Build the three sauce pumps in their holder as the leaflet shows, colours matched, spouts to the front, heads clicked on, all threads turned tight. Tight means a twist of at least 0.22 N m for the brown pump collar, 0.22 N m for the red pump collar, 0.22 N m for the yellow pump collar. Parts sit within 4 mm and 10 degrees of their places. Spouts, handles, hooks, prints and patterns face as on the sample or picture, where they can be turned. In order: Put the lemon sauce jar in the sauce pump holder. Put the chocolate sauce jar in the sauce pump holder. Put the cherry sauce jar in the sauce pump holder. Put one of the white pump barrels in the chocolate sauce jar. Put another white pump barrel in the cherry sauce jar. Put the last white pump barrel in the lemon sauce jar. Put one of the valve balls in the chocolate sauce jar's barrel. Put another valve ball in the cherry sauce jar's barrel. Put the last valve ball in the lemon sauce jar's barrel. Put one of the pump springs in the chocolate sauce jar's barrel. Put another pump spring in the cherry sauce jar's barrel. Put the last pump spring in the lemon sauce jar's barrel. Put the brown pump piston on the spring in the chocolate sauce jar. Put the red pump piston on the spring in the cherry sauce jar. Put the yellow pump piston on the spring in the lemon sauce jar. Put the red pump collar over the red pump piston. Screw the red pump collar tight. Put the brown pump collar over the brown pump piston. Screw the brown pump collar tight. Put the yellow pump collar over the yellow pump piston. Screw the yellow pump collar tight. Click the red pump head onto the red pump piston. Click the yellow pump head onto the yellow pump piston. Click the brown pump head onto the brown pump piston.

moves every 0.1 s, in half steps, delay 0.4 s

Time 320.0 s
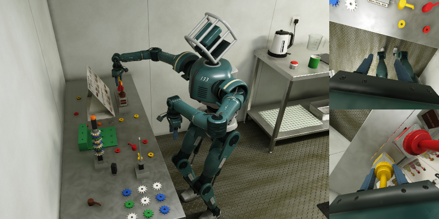C533 R410756727500600500465500406047e484691719 L511741551499600500474500597060e556678490

R500500500500518500500
R500500500500528500500
R500500500500536500500
R500500500501540502500
R500500500501542502500
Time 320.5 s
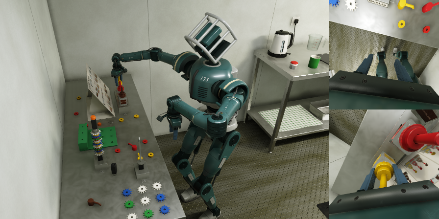C533 R410756727500600500455500411047e484691719 L511741551499600500474500597060e556678490

R500500500500542500500
R500500500500542500500
R500500500500542500500
R500500500501540502500
R500500500500488500500
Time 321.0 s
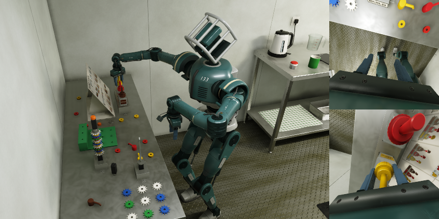C533 R410756727500600500428500431047e484691719 L511741551499600500474500597060e556678490

hold
hold
hold
hold
R500500500502508499500
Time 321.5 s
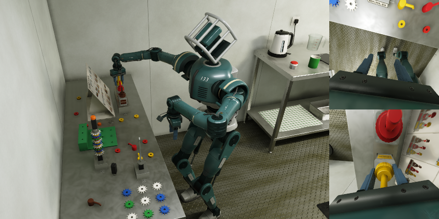C533 R410756727500600499419499441046e485691719 L511741551499600500474500597060e556678490

R500500500502518499500
R500498500502514499500
R501498502502506499500
hold
hold
hold
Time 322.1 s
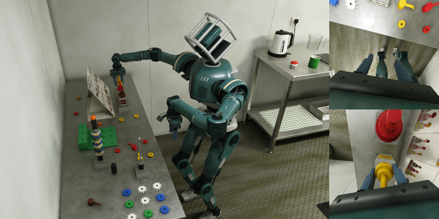C533 R410756727500600499415500447046e484691719 L511741551499600500474500597060e556678490

hold
R503498503
hold
hold
R503498503502504499500
R503498503502506499500
R501498504502506499500
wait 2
R501498502502504499500
R501498502502506499500
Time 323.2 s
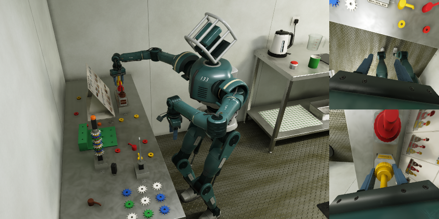C533 R410756727500600499414499448046e484691719 L511741551499600500474500596060e556678490

R501498502502506499500
hold
hold
R501498502502504499500
R501498502502506499500
hold
